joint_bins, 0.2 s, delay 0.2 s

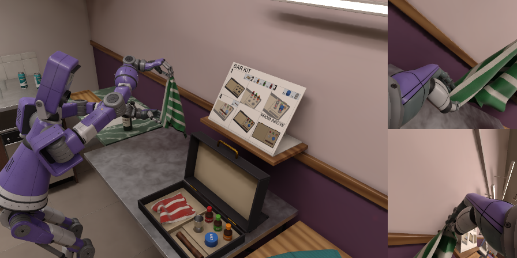R joints 137 -6 -74 44 8 -95 67, 713 -66 489, 56 -47 -68, 52 -44 73, 0, tips 13 39 125, 24 47 125, 4 51 126, -12 47 122. L joints 98 36 -77 87 35 -17 121, 685 -2 195, 24 -93 -28, -97 -25 0, 32, tips 15 -23 124, 21 -71 125, 4 -70 125, -12 -70 122. Torso joints 412. Base. Camera -170 -1491 1077, 51 71 -48, 81 -59 0

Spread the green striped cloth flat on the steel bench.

128 128 128 128 128 128 128 0 128 128 128 128 128 128 128 128 128 128 128 128 128 128 128 128 128 128 128 54 128 126 128 128 130 128 128 130 128 128 131 128 128 128 128 128
